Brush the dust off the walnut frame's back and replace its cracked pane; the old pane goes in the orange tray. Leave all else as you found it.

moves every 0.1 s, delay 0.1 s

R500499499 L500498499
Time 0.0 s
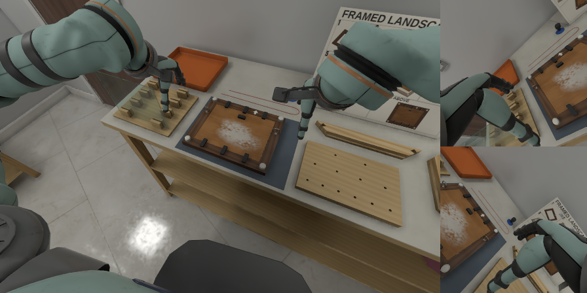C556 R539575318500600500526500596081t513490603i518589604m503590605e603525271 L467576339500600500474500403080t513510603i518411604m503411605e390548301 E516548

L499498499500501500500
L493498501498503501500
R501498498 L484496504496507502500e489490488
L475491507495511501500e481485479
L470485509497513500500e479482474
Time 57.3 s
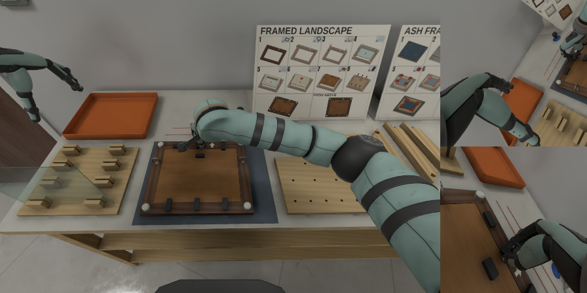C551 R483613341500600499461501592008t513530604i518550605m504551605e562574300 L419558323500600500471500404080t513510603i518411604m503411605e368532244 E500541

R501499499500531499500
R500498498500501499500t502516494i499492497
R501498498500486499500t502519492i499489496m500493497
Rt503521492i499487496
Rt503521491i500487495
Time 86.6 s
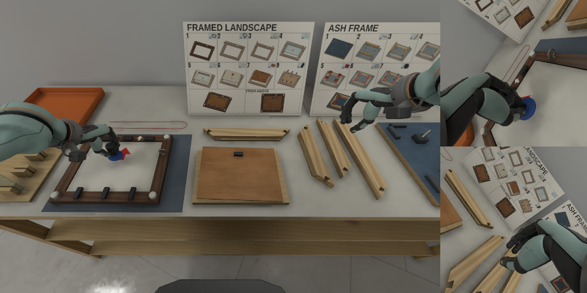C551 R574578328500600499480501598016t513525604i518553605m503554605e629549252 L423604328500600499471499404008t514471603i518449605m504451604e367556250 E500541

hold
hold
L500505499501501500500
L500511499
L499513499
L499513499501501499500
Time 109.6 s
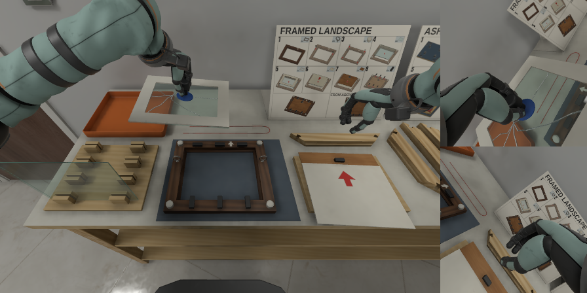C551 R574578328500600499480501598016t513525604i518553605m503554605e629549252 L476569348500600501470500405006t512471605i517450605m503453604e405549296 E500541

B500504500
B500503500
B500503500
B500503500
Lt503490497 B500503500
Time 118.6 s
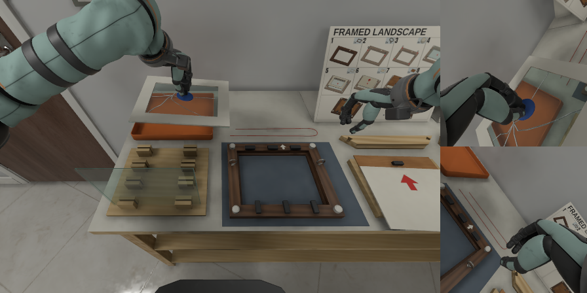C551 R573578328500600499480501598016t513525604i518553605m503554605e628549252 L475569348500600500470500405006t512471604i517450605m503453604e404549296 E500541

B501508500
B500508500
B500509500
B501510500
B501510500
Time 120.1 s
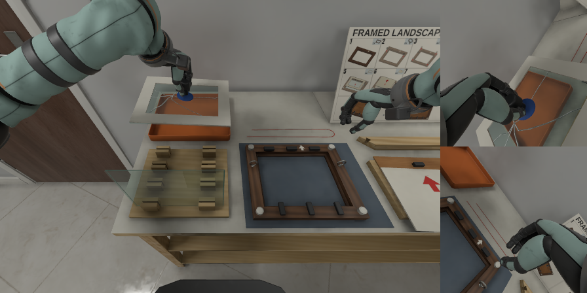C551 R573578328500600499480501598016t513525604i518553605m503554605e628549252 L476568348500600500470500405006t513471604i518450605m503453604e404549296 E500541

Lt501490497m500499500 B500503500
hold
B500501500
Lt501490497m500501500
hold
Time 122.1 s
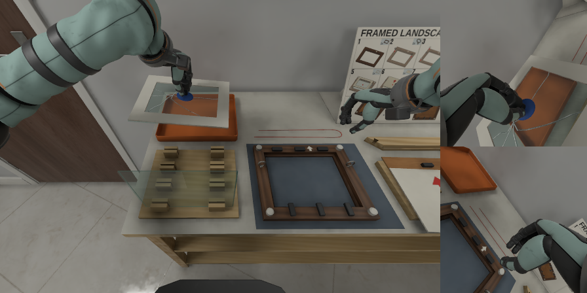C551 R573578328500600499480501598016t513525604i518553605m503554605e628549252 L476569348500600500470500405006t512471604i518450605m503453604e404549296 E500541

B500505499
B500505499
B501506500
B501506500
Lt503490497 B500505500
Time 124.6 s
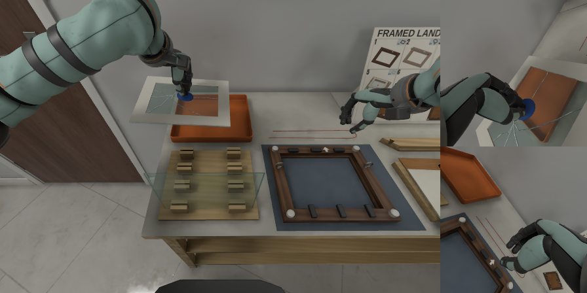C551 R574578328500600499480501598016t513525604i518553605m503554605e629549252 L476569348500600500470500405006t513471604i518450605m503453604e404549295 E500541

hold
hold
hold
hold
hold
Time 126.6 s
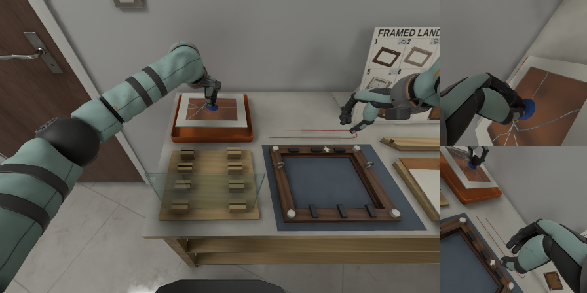C551 R573578328500600499480501598016t513525604i518553605m503554605e628549252 L490600377506600495470497405006t513471604i518450605m503453604e430565302 E500541

hold
L499498499
hold
Lt501490497
hold
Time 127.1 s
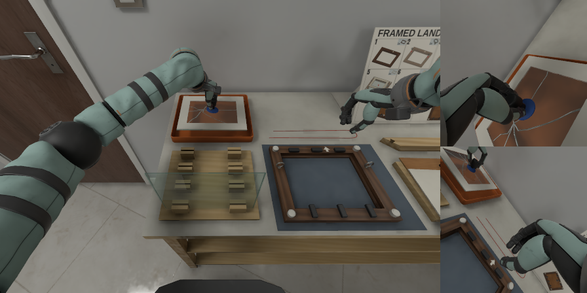C551 R573578328500600499480501598016t513525604i518553605m503554605e628549252 L491603377507600496470498405006t513471604i518450605m503453604e431567301 E500541

L499498498
L498504499
L498512501
L498517501500499499500
L499519501
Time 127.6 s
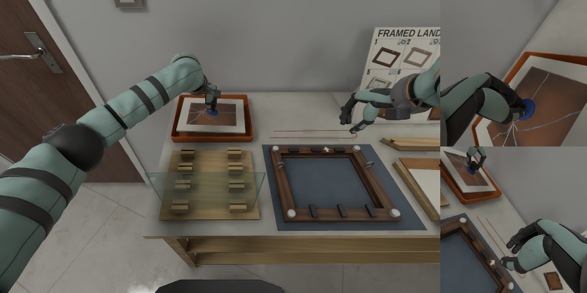C551 R573578328500600499480501598016t513525604i518553605m503554605e628549252 L490607378507600496470498405006t512471604i518450605m503453604e431568301 E500541

L499516500
L498510499500500500500
L499504498
L499500498
hold
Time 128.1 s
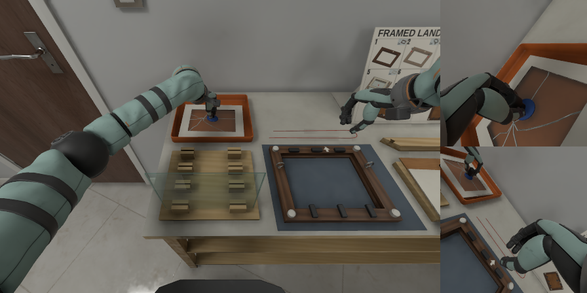C551 R573578328500600499480501598016t513525604i518553605m503554605e628549252 L490614378507600496471498404006t512471604i518450605m503453604e432572300 E500541

hold
L498498496510500497500
L497497493520500494500
L496497491523500492500
L496497490523500492500
L497498490523500492500
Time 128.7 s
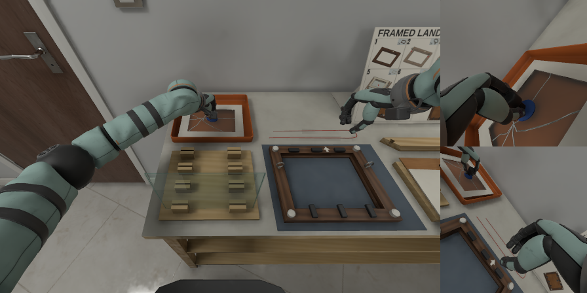C551 R573578328500600499480501598016t513525604i518553605m503554605e628549252 L490614377514597519472522407006t512470604i518450605m503453604e422579296 E500541

L498498491523501492500
L498498494515501495500i499511496m500502499
L499495498
L500491499
L499487499t503490497m500501500
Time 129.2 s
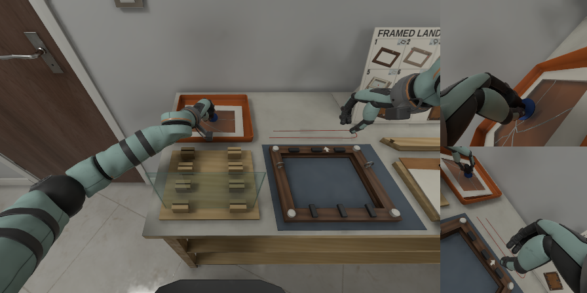C551 R573578328500600499480501598016t513525604i518553605m503554605e629549252 L489612375524586546475551418006t512470604i518450605m503453604e416591288 E500541

L499484499
L499485499
L499490499
hold
hold
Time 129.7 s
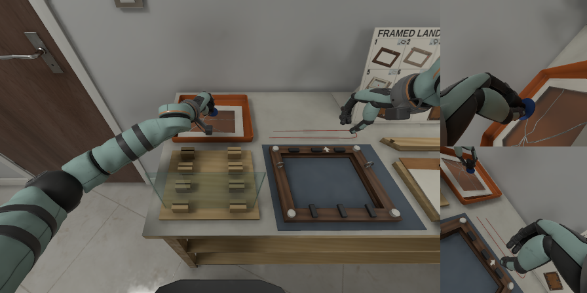C551 R573578328500600499480501598016t513525604i518553605m503554605e628549252 L489606375524586546475551418005t513470604i517450605m503454604e415588289 E500541

hold
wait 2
L498498498
hold
L498498499
hold
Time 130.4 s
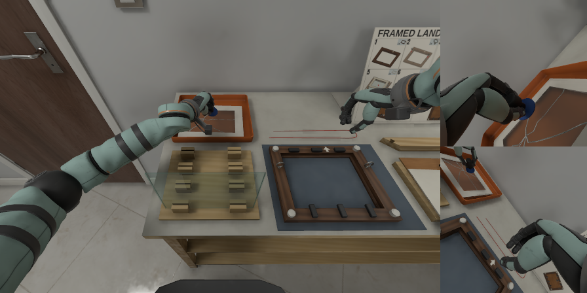C551 R573578328500600499480501598016t513525604i518553605m503554605e628549252 L489606375524586546475551418005t513470604i517450605m503454604e415588289 E500541

hold
L500489502493500502500
L500478504485500505500
L499467504478500507500
L496460503474499508500
L488455495475500509500e513446519
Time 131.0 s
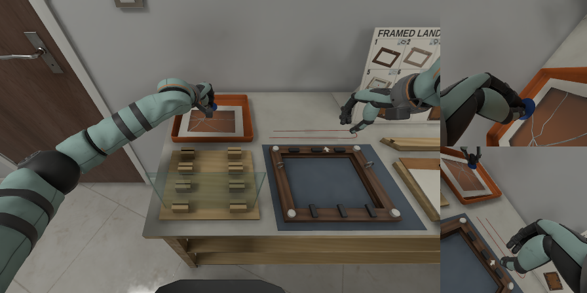C551 R573578328500600499480501598016t513525604i518553605m503554605e629549252 L489599376518594528472532409005t513470604i517450605m503454604e417576296 E500541

L478453486478500508500
L467458476486500505500
L459465468494500503500
L454470465
L454472464500500501500
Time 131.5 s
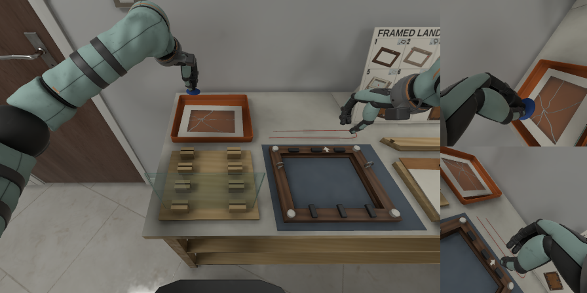C551 R573578328500600499480501598016t513525604i518553605m503554605e628549252 L475577366506600498471500404005t513470604i517450605m503454604e411555298 E500541

L455472464500500502500
L455473465t501489497
L455473465499500501500
L455472464500500502500
L454472464500500502500
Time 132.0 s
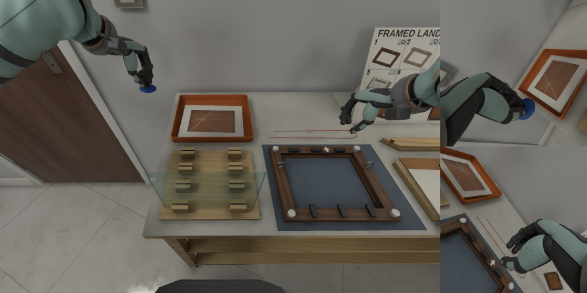C551 R574578328500600499480501598016t513525604i518553605m503554605e629549252 L453564350504600499471500404005t513470604i517450605m503454604e387547283 E500541

L455472465
L458474467500500501500
L463477470500500502500
L472482477
L481488485
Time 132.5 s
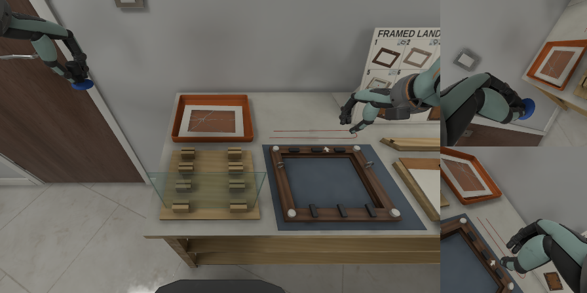C551 R574578328500600499480501598016t513525604i518553605m503554605e629549253 L428548330501600501471501404005t512470605i517450605m503454604e372536261 E500541

L490494493
hold
hold
hold
hold
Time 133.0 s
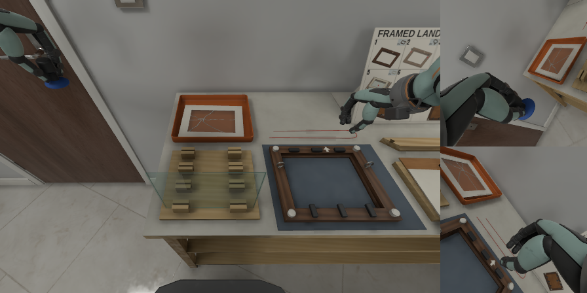C551 R574578328500600499480501598016t513525604i518553605m503554605e629549253 L422545326501600500471500404005t512470605i517450605m503454604e370533255 E500541

hold
L500499498
L500499498
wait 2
B499498500
B497493500
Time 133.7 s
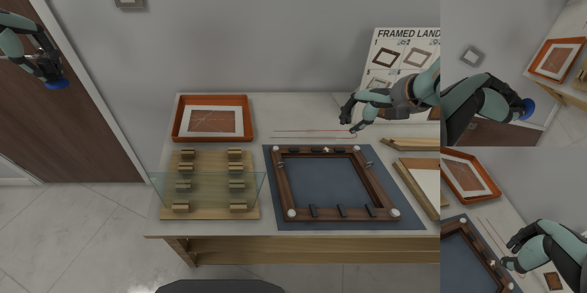C551 R574578328500600499480501598016t513525604i518553605m503554605e629549253 L422545326500600500471500404005t512470605i517450605m503454604e370533254 E500541

B495486500
B492478500
B489470500
B486463500
B483457500
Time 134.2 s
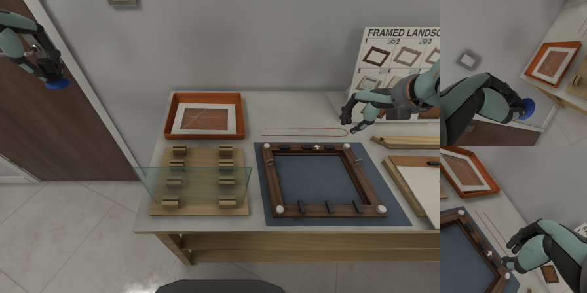C551 R574578328501600499480501598016t513525604i518553605m503554605e630549252 L423546326501600500471500404005t512470605i517450605m503454604e371533254 E500541

B481452500
L501498498 B480447500
B478443500
B476439499
B476436499
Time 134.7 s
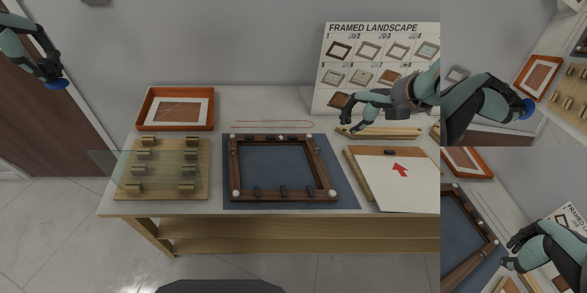C551 R574578328500600499480501598016t513525604i518553605m503554605e629549252 L423546326501600500471500404005t512470605i517450605m503454604e371533254 E500541

B476435500
B475435500
B475436500
B476437500
B477439500
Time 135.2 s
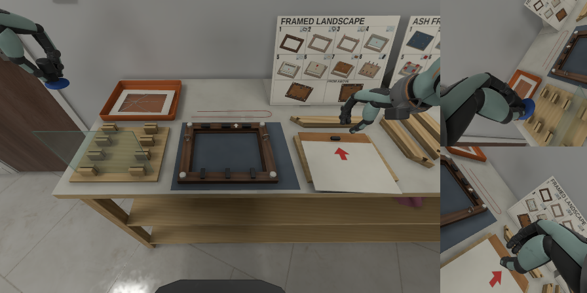C551 R573578328500600499480501598016t513525604i518553605m503554605e628549253 L422545326500600500471500404005t512470605i517450605m503454604e370533254 E500541

B478442500
B479446500
B481451500
B483457499
B486463499
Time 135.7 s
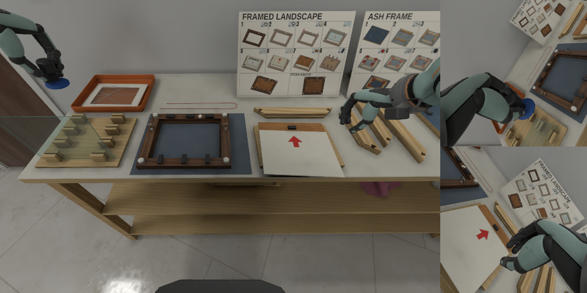C551 R573579328500600499480501598016t513525604i518553605m503554605e628549253 L422545326500600500471500404005t512470605i517450605m503454604e369533255 E500541

B489470500
B491477500
B494484500
B497492500
hold
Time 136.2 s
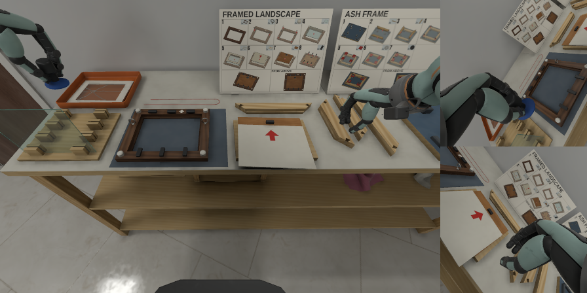C551 R573579328500600499480501598016t513525604i518553605m503554605e628549253 L422545326500600500471500404005t512470605i517450605m503454604e369533255 E500541

hold
hold
hold
hold
L494497503501500500500
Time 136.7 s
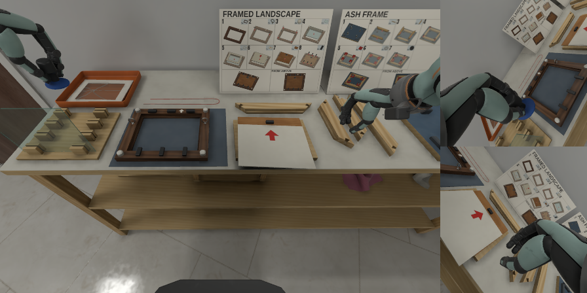C551 R574578328500600499480501598016t513525604i518553605m503554605e629549252 L423546326501600500471500404005t512470605i517450605m503454604e371533254 E500541

L484497511502500500500
L473497519502500500500
L465496524503500500500
L461495527504500501500
L460495529505499501500
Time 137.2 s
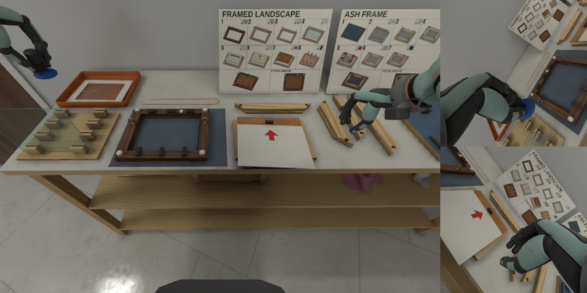C551 R574578328500600499480501598016t513525604i518553605m503554605e629549253 L412544334501600503471503404005t512470605i517450605m503454604e370535255 E500541

L459494530505499501500
L459494530505500501500
L459495529505500501500t503489496
L459497527507499501500
L463501516513499501500
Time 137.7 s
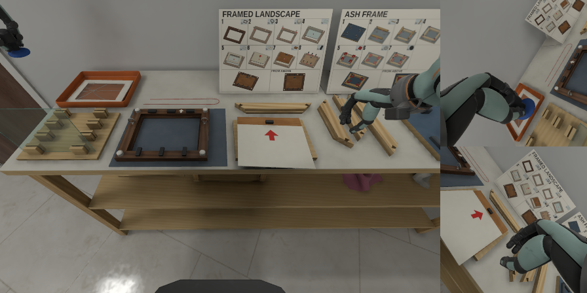C551 R574578328500600499480501598016t513525604i518553605m503554605e629549253 L389542351501599510471510405005t512470604i517450605m503454604e373539264 E500541

L468507503520499501500
L476510490523499501500
L486512482522500501500
L495513479521500500500
L500514479521500500500
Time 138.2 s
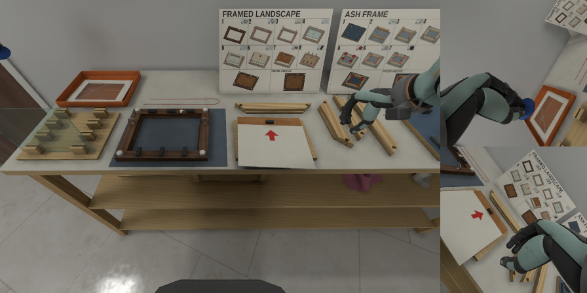C551 R574578328500600499480501598016t513525604i518553605m503554605e629549252 L374546353499590543471541413005t513470604i517450605m503454604e366546248 E500541

L501515477520501500500
L499518473522501499500
L497520470525500499500
L497521468527500500500
L498522468528500500500
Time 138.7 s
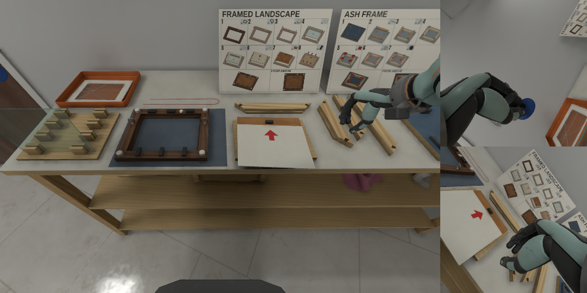C551 R574578328500600499480501598016t513525604i518553605m503554605e629549253 L373554341499564577471573438005t513470604i517450605m503454604e365570226 E500541

L498524469527500499500
L500524472527500499500
L501529476527501500500
L502536480525502500500
L503539488520501499500
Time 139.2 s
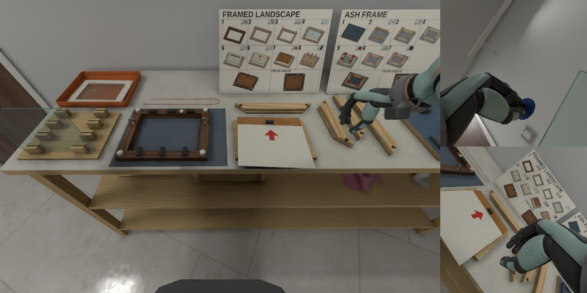C551 R574578328500600499480501598016t513525604i518553605m503554605e629549253 L371566325498518598470594482005t513470604i517450605m503454604e396615225 E500541

L503540498513501499500
L503540506507502500500
L502538511
L502531511
L502523508
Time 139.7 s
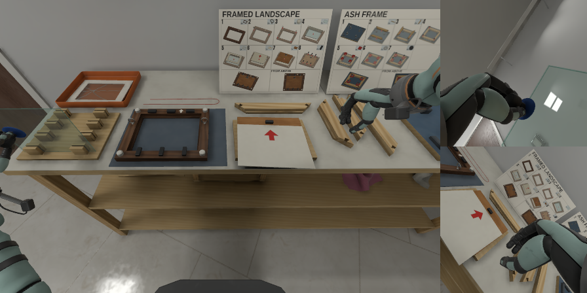C551 R574578328500600499480501598016t513525604i518553605m503554605e629549253 L371585323499496600470595503005t513470604i517450605m503454604e416624235 E500541

L501514504
hold
hold
hold
hold
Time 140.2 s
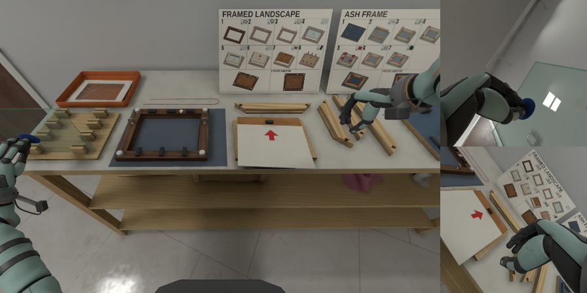C551 R574578328500600499480501598016t513525604i518553605m503554605e629549253 L372595327500497600470595503005t513470604i517450605m503454604e417624237 E500541

Lt501490497
L501499500
hold
hold
L499499506
L499499514500499500500
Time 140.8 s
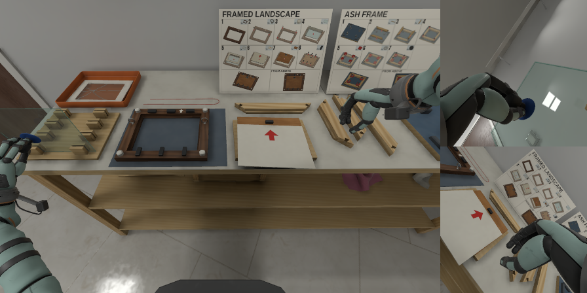C551 R574578328500600499480501598016t513525604i518553605m503554605e629549253 L372595327500497600470595503005t512470604i517450605m503454604e417624237 E500541

L500499516
L500499514
L500498511
L500498509
hold
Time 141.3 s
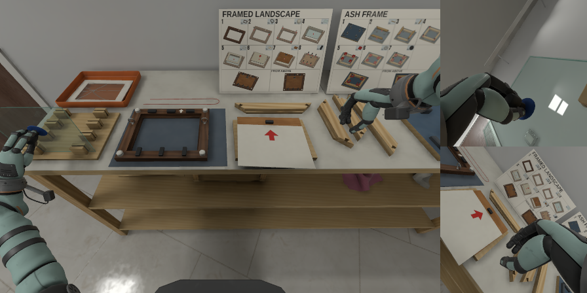C551 R574578328500600499480501598016t513525604i518553605m503554605e629549253 L372595334499497600470595503005t512470604i517450605m503454604e416623243 E500541

hold
L500499505
hold
L500498503
L500498499
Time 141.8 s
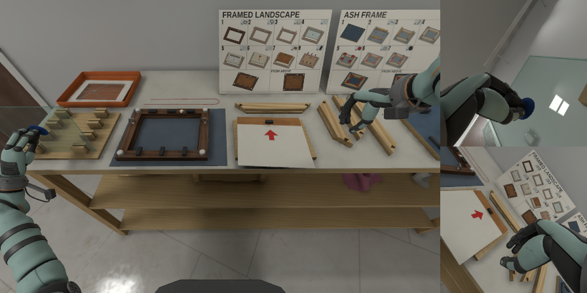C551 R574578329500600499480501598016t513525604i518553605m503554605e629549254 L372595336499497600470595503005t512470604i517451605m503454604e416622245 E500541

L500499495
L500498495
hold
L500496497
L500494498
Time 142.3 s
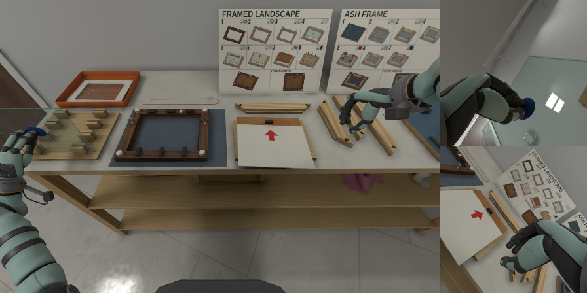C551 R574578328500600499480501598016t513525604i518553605m503554605e629549253 L372595333499497600470595502005t512471604i517451605m503454604e416623243 E500541

L500490499
L500487499
L500484499
L500483498
L500482498
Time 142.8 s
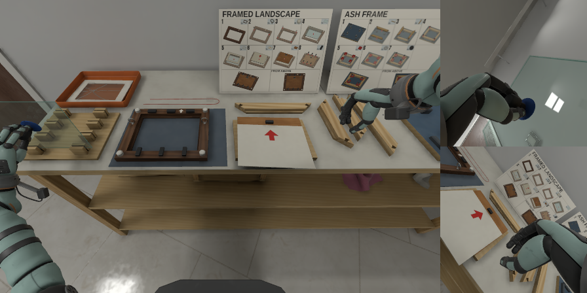C551 R574578328500600499480501598016t513525604i518553605m503554605e629549253 L372589334499497600470595502005t512471604i517451605m503454604e415623243 E500541

L500483499t503489496i500509497
L500484499e495499499
L501486499e495499499
L501491498t501489497e498499500
L500496498e500499501
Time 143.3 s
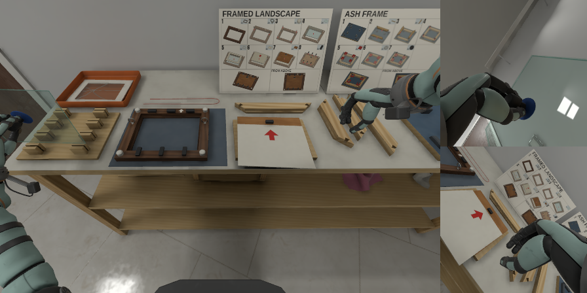C551 R574578328500600499480501598016t513525604i518553605m503554605e629549253 L372581333499497600470595502005t513470604i518451605m503454604e413622242 E500541

Le500500501
L500498499501500499500
hold
Lt503489496
hold
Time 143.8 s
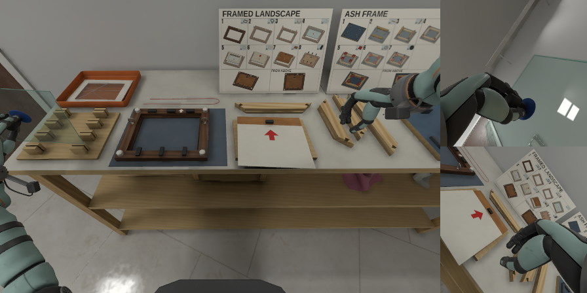C551 R574578328500600499480501598016t513525604i518553605m503554605e629549253 L372581333499497600471596503005t512470604i518451605m503454604e413622242 E500541

hold
hold
L502495504492500500500
L505491510484499499500
L507488513479499499500
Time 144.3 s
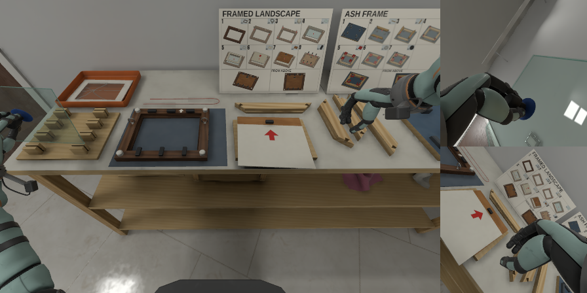C551 R574578328500600499480501598016t513525604i518553605m503554605e629549253 L373581335499505600471596495005t512471604i518451605m503454604e412622241 E500541

L508487515476499499500
L510487515475498498500
L514488516476499498500
L519489516477500499500
L523491517477499499500
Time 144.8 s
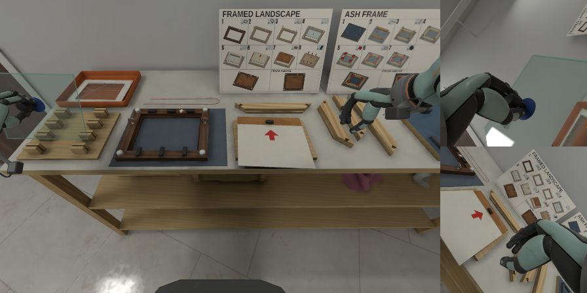C551 R574578328500600499480501598016t513525604i518553605m503554605e629549253 L379577344498548588474584453005t512470604i518451605m503454604e386607230 E500541

L529493519477498499500
L535496519478498499500t504489497
L542500515483499500500
L547504512487500500500e510497534
L548506511489500499500
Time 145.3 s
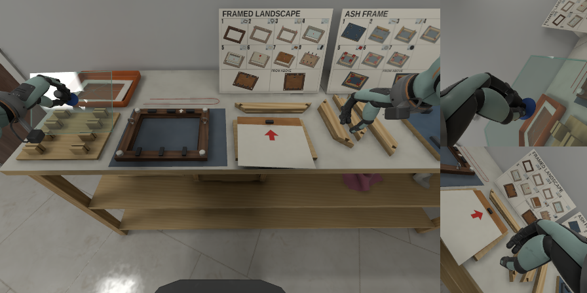C551 R574578328500600499480501598016t513525604i518553605m503554605e629549253 L397578353496577563477561424005t513471604i518451605m503454604e378594244 E500541

L549507511490500499500
L550507511491501500500
L550507512491501500500
L549507512490500500500
L548508511490500499500e530500535
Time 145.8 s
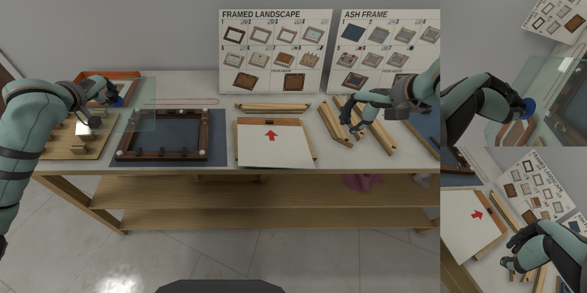C551 R574578328500600499480501598016t513525604i518553605m503554605e629549253 L424584360497588547477546414005t514471605i518450605m503454604e387594263 E500541

L546510510491501499500
L544513509492501500500
L537519506494500500500
L529523503496500500500
L520521500
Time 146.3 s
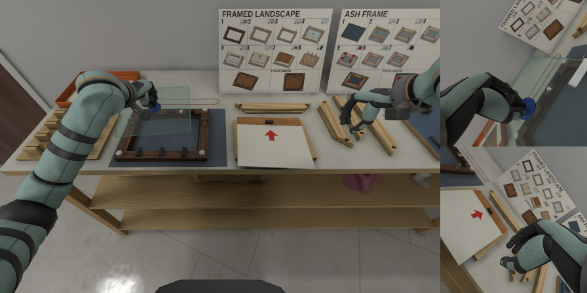C551 R573578328500600499480501598016t513525604i518553605m503554605e628549252 L446592365497594534477533408005t514470605i518450605m503454604e403595277 E500541

L513516499499500499500
L506508499
L501501499
hold
hold
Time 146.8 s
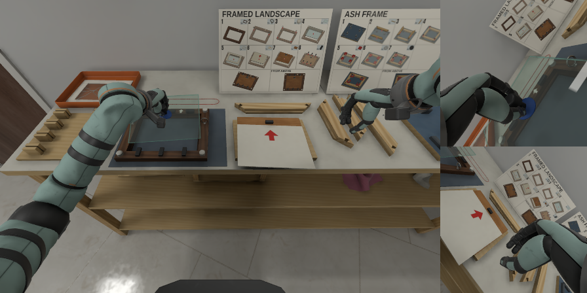C551 R573578328500600499480501598016t513525604i518553605m503554605e629549252 L452600365497595532477531408005t514470605i518450605m503454604e407598278 E500541

hold
hold
hold
L499497498
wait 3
L500501499499504503500
